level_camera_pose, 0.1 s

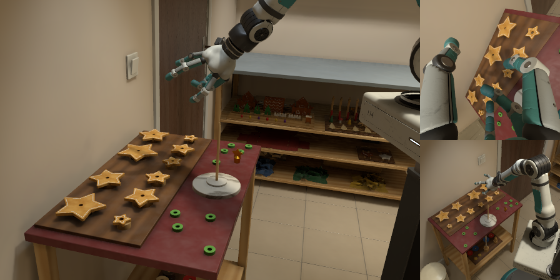R -36 300 1117, -64 74 22, 50 62 -61, 88, tips 0 -93 146, 50 -17 147, -5 -8 130, -31 43 147, -86 -28 147. Base. Camera 566, 1 38 92, 100 -4 0
R491575529436574522550562439088t500500500i500500500m500500500r500500500l500500500 B500500500

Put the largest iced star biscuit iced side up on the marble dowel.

R483584534431571512554562443088i501500500m501500501r499501500
